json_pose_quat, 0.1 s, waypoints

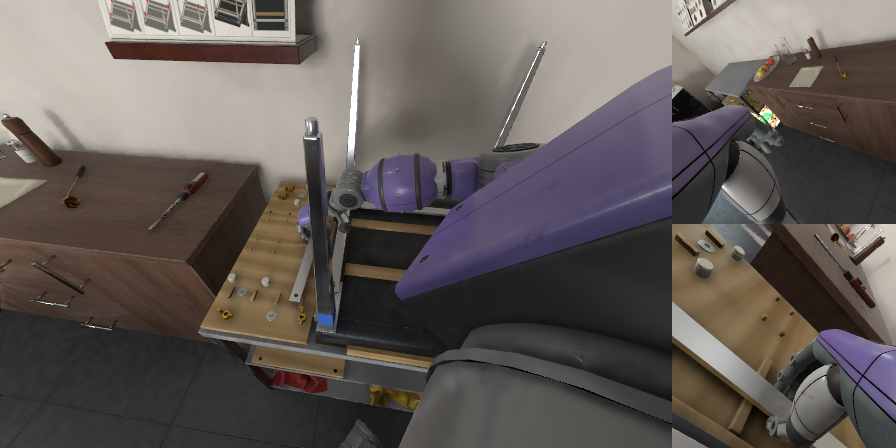R 490 -364 25, 8 -16 -98, 86 50 -1, 20, tips 15 29 124, 24 64 125, 6 64 125, -10 40 59. L 435 408 580, 0 0 -100, -100 0 0, 96, tips 15 12 123, 21 -106 124, 4 -106 125, -13 -107 122. Base. Head -50 45. Camera 153 -62 522, 45 -54 -71, -77 -64 0
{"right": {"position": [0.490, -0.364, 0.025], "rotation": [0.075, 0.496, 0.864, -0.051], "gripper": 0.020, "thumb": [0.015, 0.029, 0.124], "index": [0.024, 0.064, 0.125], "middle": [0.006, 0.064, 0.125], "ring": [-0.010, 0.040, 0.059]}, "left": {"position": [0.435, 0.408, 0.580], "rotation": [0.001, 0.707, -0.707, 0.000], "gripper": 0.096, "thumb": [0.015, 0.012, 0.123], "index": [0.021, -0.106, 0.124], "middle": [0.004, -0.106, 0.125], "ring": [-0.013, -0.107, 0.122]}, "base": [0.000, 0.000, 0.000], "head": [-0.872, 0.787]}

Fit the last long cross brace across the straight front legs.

{"right": {"position": [0.490, -0.364, 0.027], "gripper": 0.007, "thumb": [0.017, 0.051, 0.116], "index": [0.022, 0.053, 0.122], "middle": [0.006, 0.052, 0.121], "ring": [-0.010, 0.041, 0.057]}, "left": {"position": [0.435, 0.407, 0.581], "rotation": [0.000, 0.707, -0.707, 0.000]}}
